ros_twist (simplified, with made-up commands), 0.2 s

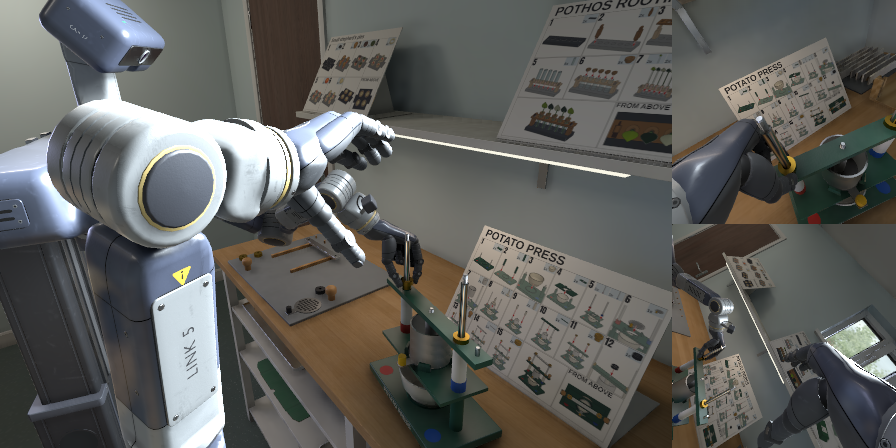R 321 -361 539, 67 23 -71, 36 73 58, 96, tips 15 -12 123, 21 106 124, 4 106 125, -13 107 122, -28 104 102. L 530 -33 239, 3 -36 -93, -100 -5 -1, 10, tips 15 -29 124, 16 -65 125, 7 -45 63, -10 -43 56, -22 -42 51. Base. Camera 192 -739 675, 25 90 -37, 96 -28 -6

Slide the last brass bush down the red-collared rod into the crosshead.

right_twist: {linear: {x: 0.000, y: 0.000, z: 0.000}, angular: {x: 0.00, y: 0.00, z: 0.00}}
right_gripper: {position: 0.096}
right_thumb: {thumb_x: 0.000, thumb_y: 0.000, thumb_z: 0.000}
right_index: {index_x: 0.000, index_y: 0.000, index_z: 0.000}
right_middle: {middle_x: 0.000, middle_y: 0.000, middle_z: 0.000}
right_ring: {ring_x: 0.000, ring_y: 0.000, ring_z: 0.000}
right_little: {little_x: 0.000, little_y: 0.000, little_z: 0.000}
left_twist: {linear: {x: 0.001, y: 0.002, z: -0.012}, angular: {x: -0.02, y: 0.00, z: 0.00}}
left_gripper: {position: 0.000}
left_thumb: {thumb_x: 0.000, thumb_y: 0.000, thumb_z: 0.000}
left_index: {index_x: 0.000, index_y: 0.000, index_z: 0.000}
left_middle: {middle_x: 0.000, middle_y: 0.000, middle_z: 0.000}
left_ring: {ring_x: 0.000, ring_y: 0.000, ring_z: 0.000}
left_little: {little_x: 0.000, little_y: 0.000, little_z: 0.000}
cmd_vel: {linear: {x: 0.000, y: 0.000}, angular: {z: 0.00}}
